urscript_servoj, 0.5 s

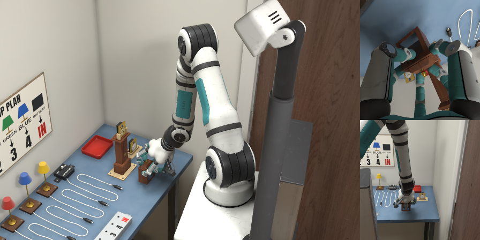R joints 53 40 131 123 27 -162, 411 -304 83, 53 -7 -84, 82 -18 54, 34, tips 0 -27 144, 36 -11 147, 14 20 144, -14 20 144, -36 -11 147. Torso joints 777. Base. Camera -102 1182 1501, 20 -77 -61, -96 -27 2
servoj([0.9216, 0.7011, 2.2866, 2.1486, 0.4710, -2.8312])
rq_move(199)
set_thumb([0.000, -0.027, 0.144])
set_index([0.036, -0.011, 0.147])
set_middle([0.014, 0.020, 0.144])
set_ring([-0.014, 0.020, 0.144])
set_little([-0.036, -0.011, 0.147])
set_torso([0.777])
set_base([0.000, 0.000, 0.0000])

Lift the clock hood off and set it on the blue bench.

servoj([0.8961, 0.7375, 2.2911, 2.3276, 0.4830, -2.9894])
rq_move(224)
set_thumb([0.000, -0.023, 0.143])
set_index([0.014, -0.009, 0.138])
set_middle([0.015, 0.017, 0.144])
set_ring([-0.015, 0.018, 0.144])
set_little([-0.013, -0.010, 0.138])
